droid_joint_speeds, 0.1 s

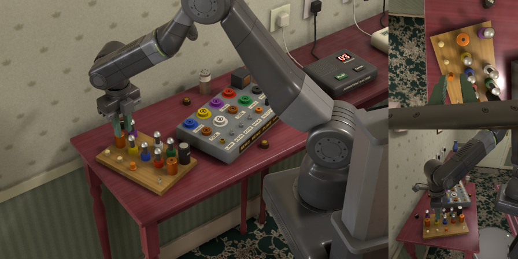R joints -57 49 75 0 56 31, 417 438 927, 0 0 -100, 45 -89 0, 24. Torso joints 494. Camera -954 607 2025, 75 -20 -63, -28 -96 -3

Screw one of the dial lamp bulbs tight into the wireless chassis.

[-0.03, 0.15, -0.12, 0.02, -0.03, -0.26, 0.79, 0.000]
